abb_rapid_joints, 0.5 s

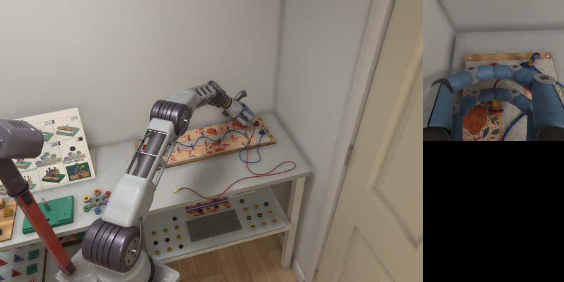R joints -10 66 50 128 -48 -5, 1164 11 64, 50 -50 -71, -70 -71 1, 0, tips 18 -4 131, 18 5 131, -18 7 131, -18 -5 132. Torso joints 376. Camera -12 -548 1082, 62 41 -66, 51 -86 -5
MoveAbsJ [-10.4,65.8,50.4,128.4,-47.9,-4.6], vmax, fine, tool0;
g_MoveTo 0.0;
Set_thumb [18.4,-4.0,130.6];
Set_index [18.4,5.0,131.2];
Set_middle [-18.4,6.9,131.5];
Set_ring [-18.4,-4.7,131.6];
Set_torso [375.9];

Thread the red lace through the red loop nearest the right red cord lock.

MoveAbsJ [-10.6,66.7,52.2,126.4,-46.5,-1.6], vmax, fine, tool0;
g_MoveTo 0.5;
Set_thumb [18.4,17.2,111.6];
Set_index [18.4,-27.4,100.1];
Set_middle [-18.4,-25.7,100.6];
Set_ring [-18.4,27.7,99.9];
